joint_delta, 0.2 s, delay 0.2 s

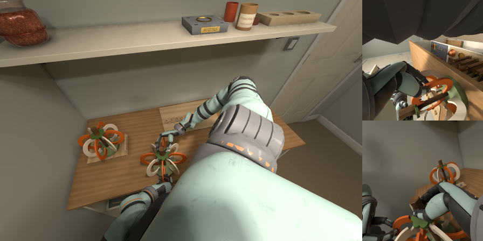R joints 15 77 -67 93 -8 57 98, 277 -280 176, -30 89 -34, 95 32 0, 20, tips 12 22 104, 14 55 106, 3 56 105. L joints 25 8 -77 95 46 -41 -64, 206 -192 116, 52 -52 -68, 72 69 2, 1, tips 11 -29 105, 17 -43 105, 1 -43 105. Torso joints 436. Base. Head -57 49. Camera 34 -68 746, 36 -55 -76, -84 -55 0

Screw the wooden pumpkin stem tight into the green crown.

R535488474473449537519506t500496500i497503500m500504500 L500499500498500502500499t503483494i500504498m503510495 B500500500
